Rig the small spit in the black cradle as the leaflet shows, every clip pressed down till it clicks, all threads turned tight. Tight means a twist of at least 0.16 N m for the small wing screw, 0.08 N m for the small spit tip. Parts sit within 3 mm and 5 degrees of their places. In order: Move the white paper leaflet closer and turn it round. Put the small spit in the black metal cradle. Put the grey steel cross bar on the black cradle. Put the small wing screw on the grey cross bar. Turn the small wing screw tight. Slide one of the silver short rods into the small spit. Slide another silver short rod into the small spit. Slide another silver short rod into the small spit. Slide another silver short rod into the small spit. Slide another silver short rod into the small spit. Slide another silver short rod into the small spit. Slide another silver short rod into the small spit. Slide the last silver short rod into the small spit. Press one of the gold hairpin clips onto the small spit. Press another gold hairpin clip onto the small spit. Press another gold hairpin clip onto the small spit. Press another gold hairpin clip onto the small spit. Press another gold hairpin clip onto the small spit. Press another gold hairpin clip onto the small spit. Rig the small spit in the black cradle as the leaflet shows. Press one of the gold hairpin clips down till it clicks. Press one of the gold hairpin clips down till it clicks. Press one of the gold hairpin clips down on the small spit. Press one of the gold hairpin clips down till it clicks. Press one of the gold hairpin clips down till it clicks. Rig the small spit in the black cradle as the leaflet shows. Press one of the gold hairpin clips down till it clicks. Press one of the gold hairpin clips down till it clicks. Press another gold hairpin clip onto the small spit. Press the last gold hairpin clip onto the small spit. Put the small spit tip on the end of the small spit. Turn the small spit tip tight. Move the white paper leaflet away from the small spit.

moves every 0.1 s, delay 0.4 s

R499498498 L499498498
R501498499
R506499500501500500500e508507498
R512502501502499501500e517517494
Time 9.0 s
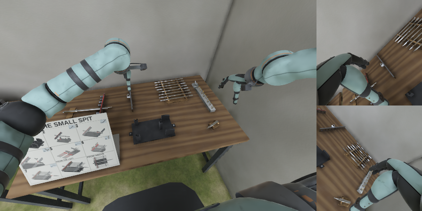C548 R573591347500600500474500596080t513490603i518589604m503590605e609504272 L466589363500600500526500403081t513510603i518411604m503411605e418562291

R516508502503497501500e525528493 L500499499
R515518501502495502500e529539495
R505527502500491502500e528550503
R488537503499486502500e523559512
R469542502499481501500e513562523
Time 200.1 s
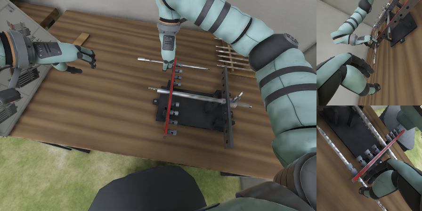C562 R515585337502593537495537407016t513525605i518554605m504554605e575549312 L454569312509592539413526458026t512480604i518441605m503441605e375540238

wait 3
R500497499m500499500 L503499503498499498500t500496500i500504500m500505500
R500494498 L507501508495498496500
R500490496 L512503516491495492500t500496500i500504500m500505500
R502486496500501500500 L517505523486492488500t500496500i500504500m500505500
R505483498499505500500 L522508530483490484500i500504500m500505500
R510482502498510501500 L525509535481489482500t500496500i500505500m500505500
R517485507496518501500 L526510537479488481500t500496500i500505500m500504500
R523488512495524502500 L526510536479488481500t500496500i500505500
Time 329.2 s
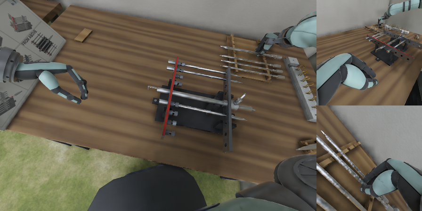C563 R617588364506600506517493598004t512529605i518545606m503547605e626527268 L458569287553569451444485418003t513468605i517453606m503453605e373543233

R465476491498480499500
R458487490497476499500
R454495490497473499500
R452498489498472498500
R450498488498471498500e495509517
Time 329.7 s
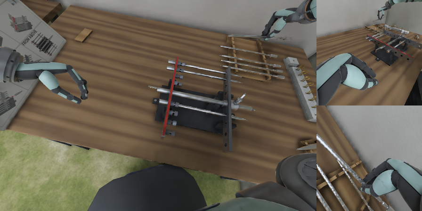C563 R606568362506600505493496600004t513530605i517546606m503547606e626521265 L458569287553569451444485418003t513468605i517453606m503453605e373544233

R450499488497471499500
R451498489497471499500
R451499489497471499500
R451499488497472498500
R451498488497472498500
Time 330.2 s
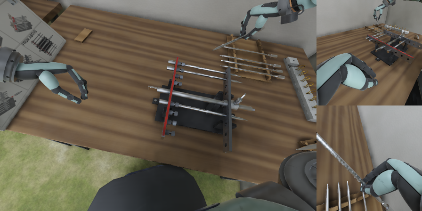C563 R580566356508600504444501583004t513530605i517546606m503547606e624523269 L458569287553569451444485418003t513468605i517453606m503453605e373544233

R451498488497472499500
R451498489498472499500
R452498489499472498500
R453498488500472498500
R453498488501472498500
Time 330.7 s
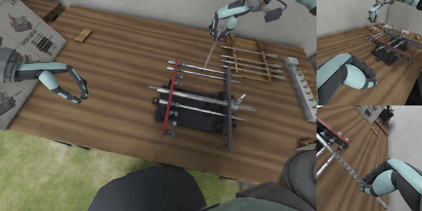C563 R553566350510599503409508541004t513530605i517546606m503547606e618532283 L458569287553569451444485418003t513468605i517453606m503453605e373543233

R453498488502472498500
R454498488502472498500
R455498488502472498500
R455498488502472498500
R454499488502472497500
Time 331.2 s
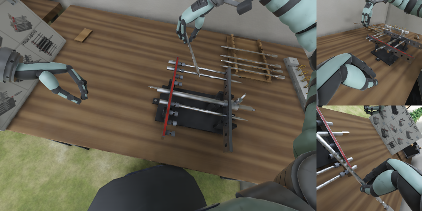C563 R527566344512599509402513487004t513530605i517546606m503547606e601538300 L458569286553569451444485418003t513468605i517453606m503453605e374543233

R454498488502472497500
R455498488502472498500
R456498488502473498500
R457499488502474498500
R459502488502475498500
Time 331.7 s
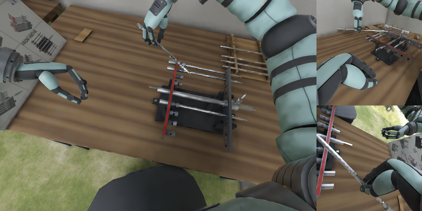C563 R501566338510598518424519438004t513530605i517546606m503547606e576540311 L458569286553569451444485418003t513468605i517453606m503453605e374543233

R464509490502478499500
R470517492502483499500
R482522493502489500500
R493524493502493501500
R504521494501496500500
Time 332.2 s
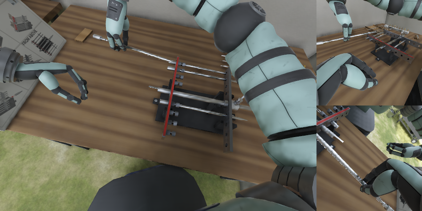C563 R477568332503597524465523409004t513530605i517546606m503548606e545537312 L458569286553569451444486418003t513468605i517453606m503453605e374543233

R511515495
R512508496
R510504497500500501500
hold
hold
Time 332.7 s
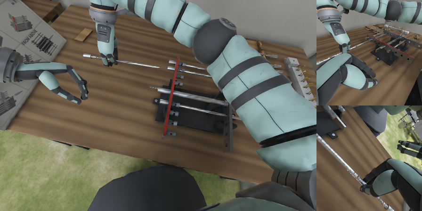C563 R470580329500597526481526405004t513530605i517546606m503548606e535544309 L458569286553569451444486418003t513468605i517453606m503453605e374543233

hold
R502498498
hold
R506498498
R511498497
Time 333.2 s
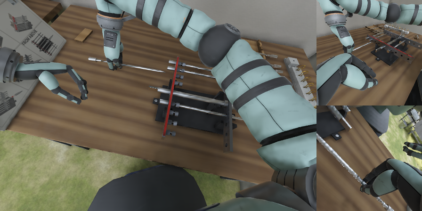C563 R473582329499596526481526405004t513530605i517546606m503548606e540547311 L458569286553569451444486418003t513468605i517453606m503453605e374543233

R513498496500501501500
R512498495
R508498497500501501500t500506498i500495498m500498499
hold
hold
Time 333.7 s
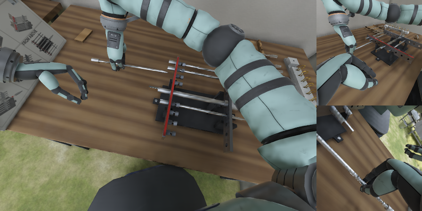C563 R476582328499596526480526405004t513530605i517546606m503548606e543547311 L458569286553569451444486418003t513468605i517453606m503453605e374543233

hold
hold
hold
R502498499
hold
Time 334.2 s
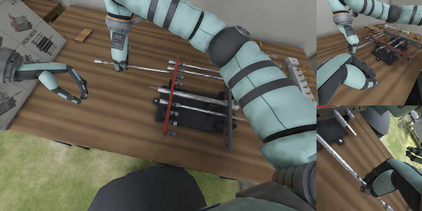C563 R478582327498596526479525406004t512530605i518546606m503547605e547548312 L458569286553569451444486418003t513468605i517453606m503453605e374543233

R502498499
hold
hold
R501498499501500502500
R500499499501501503500
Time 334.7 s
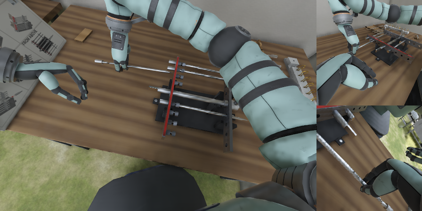C563 R479582327498596526479525406004t512530605i518546606m503547605e547548312 L458569286553569451444486418003t513468605i517453606m503453605e374543233

R501499499501501504500
R501499499501501504500
hold
hold
hold
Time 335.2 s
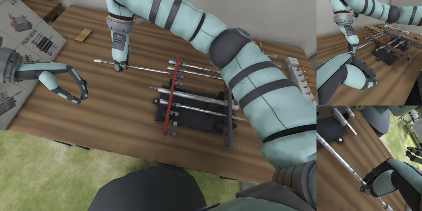C563 R478583327496596527477526406004t512530605i518546606m503547605e548549312 L458569286553569451444486418003t513468605i517453606m503453605e374543233

R503498499
R505497498
R507497498500500499500
R508498498
R506498498
